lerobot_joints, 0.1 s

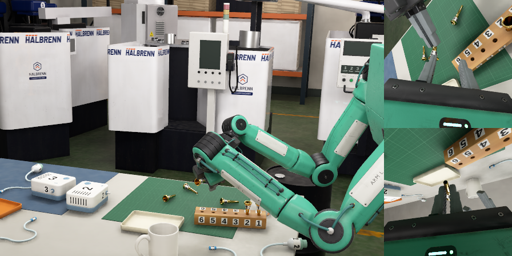R joints 23 5 -16 100 39 -81 -33, 641 -48 122, 39 61 -69, -84 54 -1, 8. L joints 34 13 -25 90 65 -87 69, 627 34 143, 6 -72 -69, -53 56 -63, 42. Torso joints 752. Base. Camera 528 1440 647, 11 -97 -24, -99 -12 3
{"right_j1.pos": 22.8, "right_j2.pos": 5.2, "right_j3.pos": -16.2, "right_j4.pos": 99.9, "right_j5.pos": 39.0, "right_j6.pos": -81.1, "right_j7.pos": -32.6, "right_grip.pos": 7, "left_j1.pos": 33.9, "left_j2.pos": 13.0, "left_j3.pos": -24.7, "left_j4.pos": 90.4, "left_j5.pos": 64.7, "left_j6.pos": -87.5, "left_j7.pos": 68.8, "left_grip.pos": 39, "t1.pos": 751.7, "forward.pos": 0.0, "left.pos": 0.0, "turn_left.pos": 0.0}

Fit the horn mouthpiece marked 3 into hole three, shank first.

{"right_j1.pos": 21.9, "right_j2.pos": 5.1, "right_j3.pos": -17.0, "right_j4.pos": 101.8, "right_j5.pos": 39.5, "right_j6.pos": -81.7, "right_j7.pos": -32.5, "right_grip.pos": 0, "left_j1.pos": 37.3, "left_j2.pos": 11.0, "left_j3.pos": -23.5, "left_j4.pos": 83.5, "left_j5.pos": 68.1, "left_j6.pos": -91.3, "left_j7.pos": 73.4, "left_grip.pos": 39, "t1.pos": 751.8, "forward.pos": 0.0, "left.pos": -0.2, "turn_left.pos": 0.0}
